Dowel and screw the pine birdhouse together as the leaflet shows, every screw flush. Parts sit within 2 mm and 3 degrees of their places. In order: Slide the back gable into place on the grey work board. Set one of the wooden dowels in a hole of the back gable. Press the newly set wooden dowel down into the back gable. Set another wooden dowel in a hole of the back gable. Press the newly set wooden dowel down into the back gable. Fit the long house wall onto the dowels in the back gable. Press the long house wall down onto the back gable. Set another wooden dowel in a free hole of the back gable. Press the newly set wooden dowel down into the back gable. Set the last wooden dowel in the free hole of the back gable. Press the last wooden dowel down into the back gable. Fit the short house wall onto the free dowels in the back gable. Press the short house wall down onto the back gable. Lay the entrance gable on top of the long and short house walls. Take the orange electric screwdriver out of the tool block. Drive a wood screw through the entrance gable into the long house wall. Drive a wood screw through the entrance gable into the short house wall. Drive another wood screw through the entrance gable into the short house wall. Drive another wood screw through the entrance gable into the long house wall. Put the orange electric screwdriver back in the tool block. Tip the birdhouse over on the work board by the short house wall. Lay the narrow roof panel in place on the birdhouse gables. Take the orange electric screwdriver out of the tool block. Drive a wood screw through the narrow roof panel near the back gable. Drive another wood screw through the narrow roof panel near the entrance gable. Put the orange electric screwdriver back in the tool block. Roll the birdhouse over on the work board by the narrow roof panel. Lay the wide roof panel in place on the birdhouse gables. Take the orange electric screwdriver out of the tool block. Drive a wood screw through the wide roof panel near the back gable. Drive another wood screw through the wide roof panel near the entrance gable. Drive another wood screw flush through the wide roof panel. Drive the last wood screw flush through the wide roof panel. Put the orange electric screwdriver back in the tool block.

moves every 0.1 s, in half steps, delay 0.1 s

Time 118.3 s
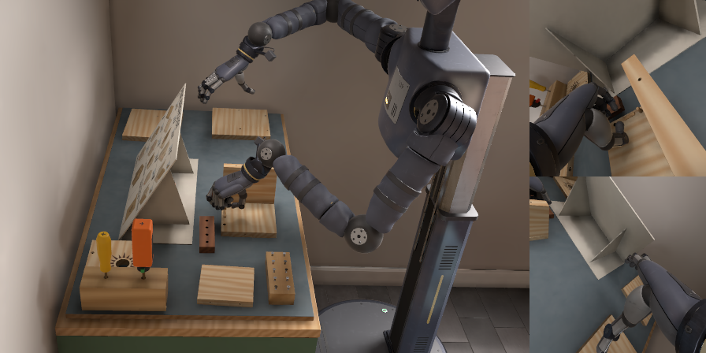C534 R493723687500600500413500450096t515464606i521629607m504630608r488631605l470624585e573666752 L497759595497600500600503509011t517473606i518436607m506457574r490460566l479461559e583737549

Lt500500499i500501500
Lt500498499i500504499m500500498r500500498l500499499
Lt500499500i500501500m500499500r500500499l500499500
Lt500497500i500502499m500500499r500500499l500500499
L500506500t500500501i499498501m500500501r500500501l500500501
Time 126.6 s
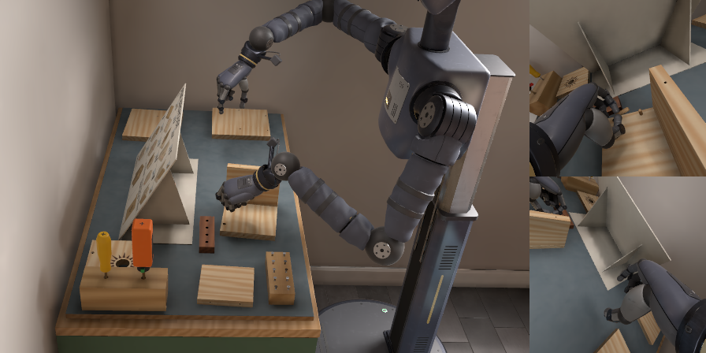C534 R497723673500600500422500438037t515512625i515584625m506544574r490540566l479539560e568665749 L502755594487594532599509514000t518461606i519443608m506455563r490457556l478459551e595741543

R518498434500478500500t500509500i500488500 L519490491533494509500
R519498432500478500500t500509500i500488500 L519490491533494509500
R521498434498478499500t500509500i500489500 L520492492536494509500
R521500434498478499500t500503500i500494500e467494474 L520492492536494509500
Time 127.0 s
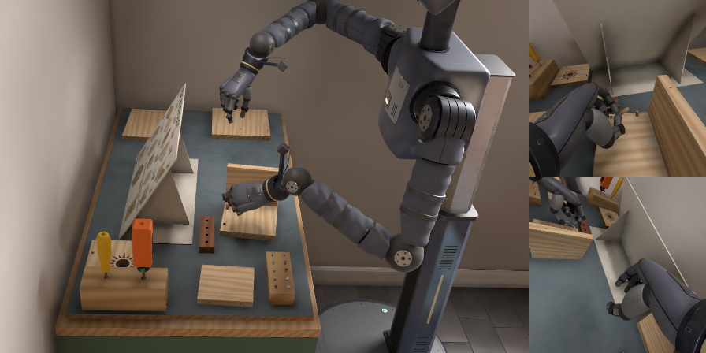C534 R501722657500600500435500424016t515525625i515568626m506544574r490540566l479539560e559665743 L506752593479579557597510522000t518461606i519443608m506455563r490457556l478459551e610744540

R521500434500478500500t500504500i500496500 L520492492534494507500e551500485
R519498432499478502500t500503499i500496499 L521492495534496507500
R519498432499478502500t500501500i500498500 L519492494534496507500
R518500434500478500500t500504499i500495499 L519492494534494507500
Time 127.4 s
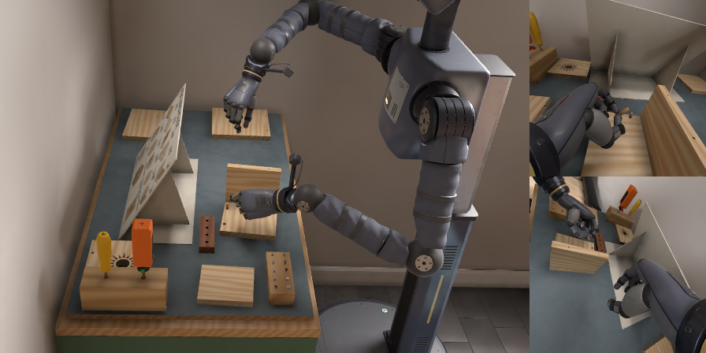C534 R505722644500600500447500415010t515529624i515563625m506544574r490540566l479539560e553664737 L510749593473563573596509528000t518461606i519443608m506455563r490457556l478459551e619743538

R518500434500478500500t500499500i500501500 L519492494533494509500
R521500434500478500500t500501500 L521494495533494509500
R521500434500478500500 L521494495534494507500
R521498434498478499500e466500451 L521492495536494509500
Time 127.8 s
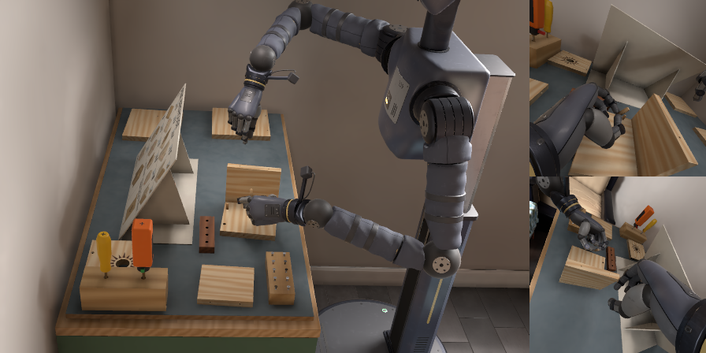C534 R510722629500600500463500407009t515529624i516563625m506544574r490540566l479539560e545665728 L514747592466541585594507534000t518461606i519443608m506455563r490457556l478459551e628742536

R518498434498478499500e468498449 L520492497536494509500
R519498432500478500500e469500448 L520492497534496507500
R519500432500478500500e469502443 L518494498533496509500
R519500432499478502500 L515494496531494508500
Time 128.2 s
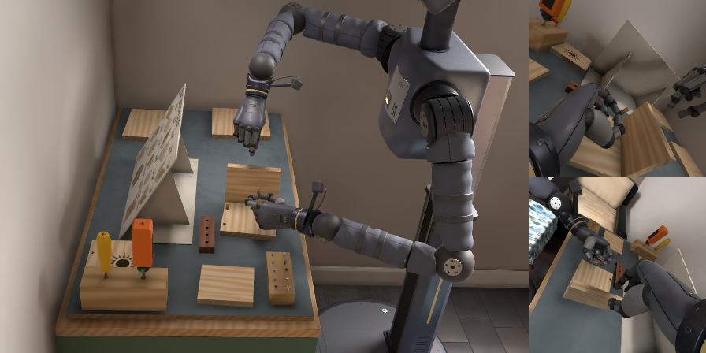C534 R515722612500600500481500402009t515530624i516563625m506544574r490540566l479539560e536665713 L519744591460512591592503540000t518461606i519443608m506455563r490457556l478459551e633736525

R519498432499478502500 L514496495525494506500
R520498435500478500500 L507496497513498502500
R520502435500478500500 L503498500
R521512434500476500500
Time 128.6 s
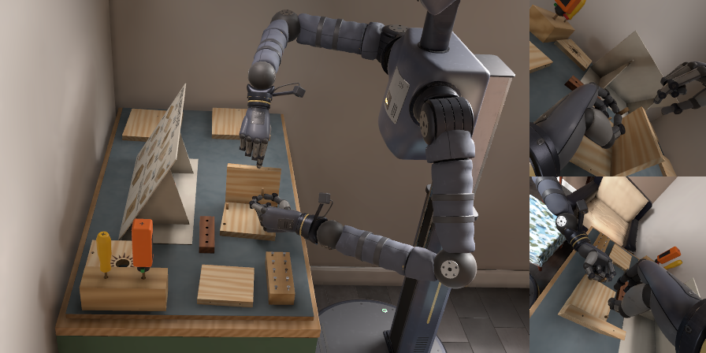C534 R518722599500600500496500400009t515530624i516563625m506544574r490540566l479539560e532666703 L521743590457500590590500543000t518461606i519443608m506455563r490457556l478459551e630732518

R517522438500478500500e487516436
R511534464 Le495496494
R504536491
R500520503497500500500
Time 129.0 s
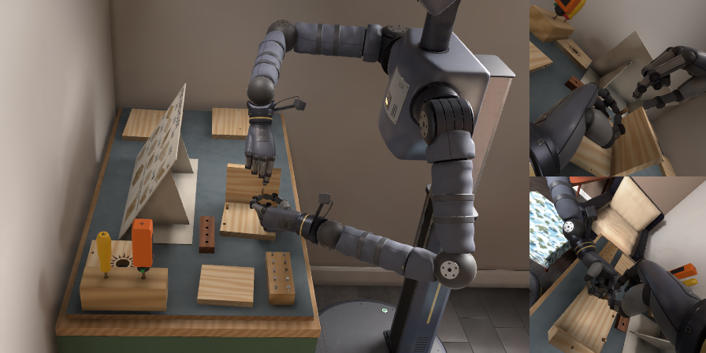C534 R521728588500600501509501400009t515530624i516563625m506544574r490540566l479539560e530670690 L521743590457500591591500543000t518461606i519443608m506455563r490457556l478459551e630732517

R499506504
hold
hold
hold
